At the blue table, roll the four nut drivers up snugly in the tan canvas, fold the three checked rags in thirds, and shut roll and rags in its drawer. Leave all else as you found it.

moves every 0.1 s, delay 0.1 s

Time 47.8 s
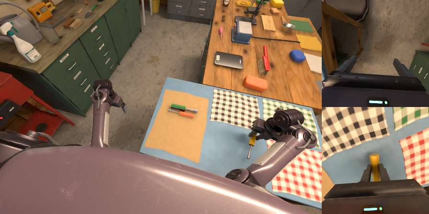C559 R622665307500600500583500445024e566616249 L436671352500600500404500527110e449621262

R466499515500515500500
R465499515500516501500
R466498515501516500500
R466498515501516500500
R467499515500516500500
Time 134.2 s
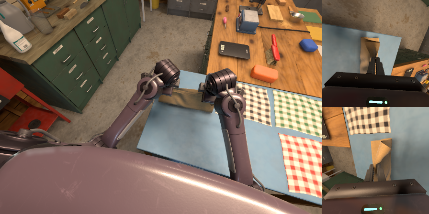C559 R555622345510588546480547414010e567618243 L514621354510588546520453586002e449618277

R500499499
R501499502498500500500 L500500503498500500500
R502500507496500501500 L501501508496500501500
R502501511495500501500 L503503511495500501500
R503502512494499501500 L503503513495500501500
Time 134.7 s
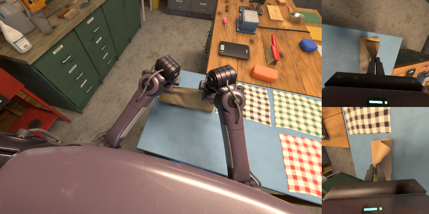C559 R556622347510589544480545413010e565618246 L514622356510590543520456587002e453617278

R503501511494499501500 L502502512495500501500
R502501510495500501500 L502503511494499501500
R502503510495500501500 L502504511494499501500
R503504510494500501500 L502505510495500501500
R503505510494500501500 L502506510495500502500
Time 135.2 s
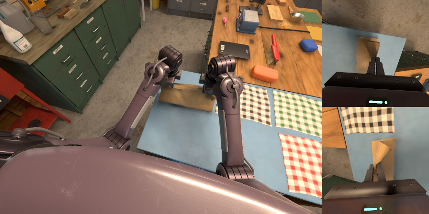C559 R557624354507595532480533408010e560614255 L516624364507595532520467592002e462615283

R502507510494500501500 L502507510494500502500
R502507510494500501500 L502507510494500501500
R503507509494500501500 L502507509494500501500
R502508509494500501500 L501507509494500501500
R502508508494500501500 L502508508494500501500
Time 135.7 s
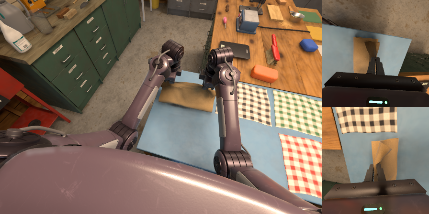C559 R559629360505598520479520404010e559609264 L517629370505598520521479595002e468610288

R502509507494500501500 L501510507494500502500
R502511506494501502500 L501511506494500502500
R501511506494501502500 L501511506494500501500
R501511505494500501500 L501511505494500501500
R501511505494500501500 L500511505494500502500
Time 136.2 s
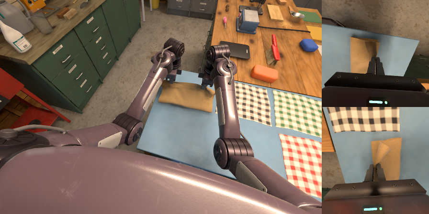C559 R560635365502600507478507403010e558603272 L518635374502600508522492597002e473605293

R502511505494500501500 L501511505494500502500
R501508503496500501500 L501508504495500501500
L500503501
hold
R500499498
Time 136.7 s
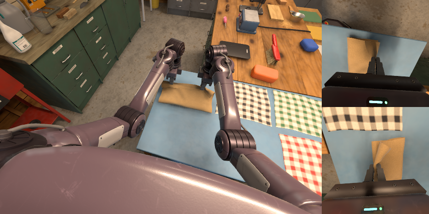C559 R560640367500600500478500402010e558598276 L519640376500600499522501598002e475601298

hold
hold
hold
hold
hold
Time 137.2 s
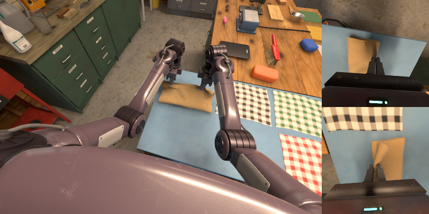C559 R560640367500600500478500402010e559598277 L519640376500600500522500598002e475601298

hold
R499490493505500499500 L498491493505500499500
R498481487510500498500 L497482487510500498500
R496478483511499497500 L496479482512500498500
R496480482511499497500 L495479482511500498500
R496483481511500498500 L495483482511500498500
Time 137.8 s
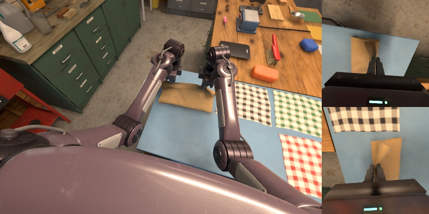C559 R560634363502599510478510403010e558605269 L518635373502599510522490597002e471607291

R497486481510500498500 L496486481510500498500
R496488480510500497500 L495488479510500498500
R496488478510501498500 L495488478510500498500
R495490476509500498500 L495490477509500498500
R495493475508500498500 L494493476508500498500
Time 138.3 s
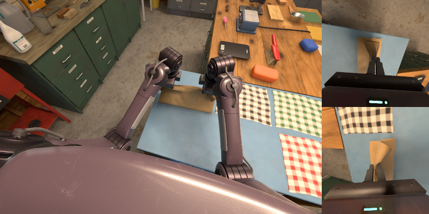C559 R557625352507594532479533408010e560615254 L515625361507594532521467592002e461615281

R495495475507500498500 L494496476508500499500
R495497476507500499500 L495497476508500499500
R495500476506500499500 L494500475506500499500
R495503475504500499500 L494504475504500499500
R495506475503500499500 L495507475503500499500
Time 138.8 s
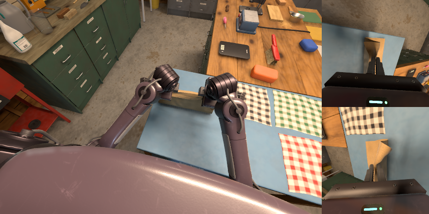C559 R554623339510589545481546414010e566620238 L512623348510588546519453586002e445619274

R495508475503500500500e520500474 L495508475502500499500
R495510475502500500500e521498475 L494509476502500500500e471495497
R495511476 L494511476e471493499
R495514478499500500500 L495514478499500500500
R496517479497500500500 L495517479497500501500
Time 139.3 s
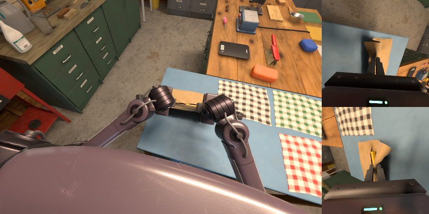C558 R551628326511586549481550416010e577619223 L509628335511586550519449584002e429617271

R496518479496500501500 L495518480496500501500
R496519479495500501500 L496519480495500501500
R496519481493500501500 L496520481493500502500
R496520482491501502500 L495521483491500502500
R496521484489501503500 L496521485489501502500
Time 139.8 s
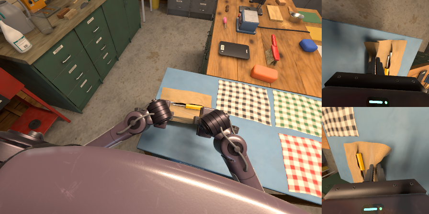C558 R549638316510590543481544412010e579618214 L507638325510590543520456588002e424616264

R496521484488501502500 L496521486489501503500
R496518484489501502500 L496518486489501503500
R497514486490501502500 L496514487490501503500
R497510486491502502500 L497510488492502503500
R495507486492502502500 L496508490493502503500
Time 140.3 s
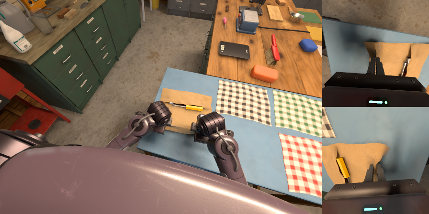C558 R547649307505597522477522405010e567620211 L505650317505597522523478595002e433620251

R496507487493502501500 L496506491493502502500
R496507488493502501500 L496507490492502502500
R496507488492502502500 L496508491492502502500
R496508489493502502500 L496507493493502502500
R497505494496501501500 L497504495
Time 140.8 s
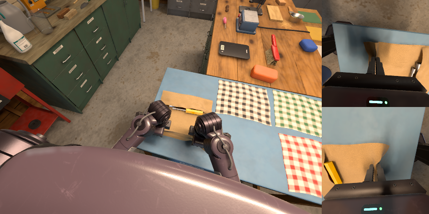C558 R544653301503600509473509404010e561620210 L503654312502600508527491596002e441620245

L499501498499500501500
R500499499 L499500499
hold
R500499498500500500514 L499499498500500500521
R498499494501500500500 L498499494501500500500
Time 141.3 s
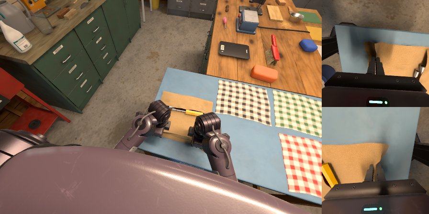C558 R544655299501600503472503404010e560620210 L502656311501600503528497596002e442620244

R497498490503501499518 L497498490503500499526
R498492491507500497500 L497492492507500498500
R500486496512500497512 L499486497512500497500
R503485502513500497500 L499485503513500496500
R506486506512500496500 L499486508512501496500
